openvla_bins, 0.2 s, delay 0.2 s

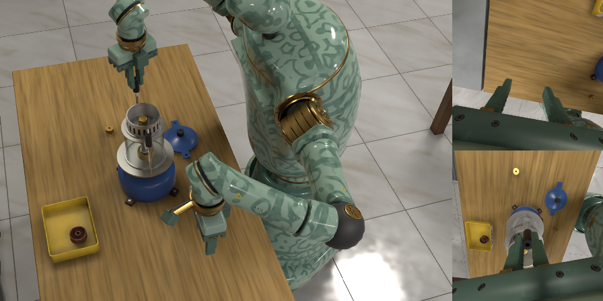R -228 -174 1517, -5 65 76, 78 -45 44, 14. L -43 184 1286, -5 65 76, -31 -73 61, 55. Base. Camera 1361, 5 -66 -75

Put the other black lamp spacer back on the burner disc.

128 130 131 128 128 128 1 128 128 128 128 128 128 128 128 128 128
